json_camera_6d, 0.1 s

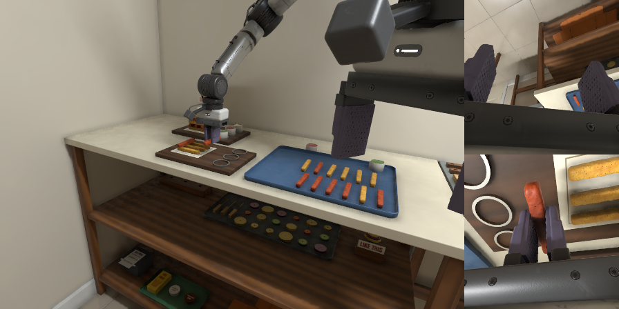R -68 -55 916, -4 94 35, -87 -20 45, 13. L 140 7 225, -4 94 35, -44 -33 84, 94. Base. Camera 346, 4 -94 -35
{"right": {"position": [-0.068, -0.055, 0.916], "rotation": [-0.490, 0.284, -0.824, -0.871, -0.199, 0.449], "gripper": 0.013}, "left": {"position": [0.140, 0.007, 0.225], "rotation": [-0.898, 0.123, -0.422, -0.438, -0.328, 0.837], "gripper": 0.094}, "base": [0.000, 0.000, 0.000]}

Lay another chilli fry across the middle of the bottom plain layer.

{"right": {"position": [-0.109, -0.065, 0.941], "rotation": [-0.483, 0.287, -0.827, -0.875, -0.197, 0.443], "gripper": 0.010}, "left": {"position": [0.140, 0.007, 0.224], "rotation": [-0.898, 0.123, -0.422, -0.438, -0.328, 0.837], "gripper": 0.094}, "base": [0.000, 0.000, 0.000]}
